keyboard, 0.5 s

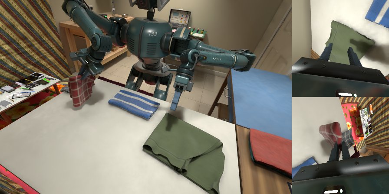R -273 344 568, -58 80 17, -68 -58 45, 11. L 142 374 416, -23 81 -53, 31 58 75, 50. Base. Camera 1275, 4 62 78, 100 -7 0

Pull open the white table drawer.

R> a1 r2 w3 x2
